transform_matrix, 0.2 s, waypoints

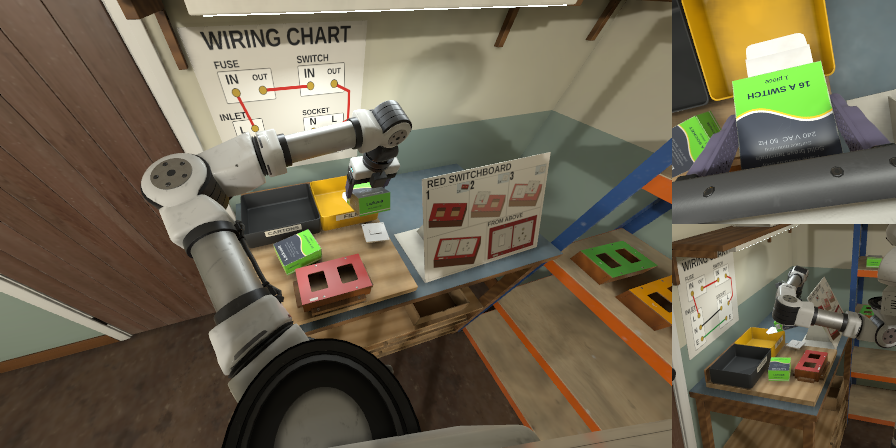R 727 -148 201, 31 5 -95, 17 -99 0, 87. Base. Camera 249 -9 599, 67 -8 -74, -12 -99 0
matrix: 0.936 0.168 0.311 0.727 0.159 -0.986 0.052 -0.148 0.315 0.001 -0.949 0.201; gripper: 0.087
base: 0.000 0.000 0.000

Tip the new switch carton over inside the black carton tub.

matrix: 0.960 0.168 0.225 0.733 0.164 -0.986 0.037 -0.146 0.228 0.001 -0.974 0.199; gripper: 0.081
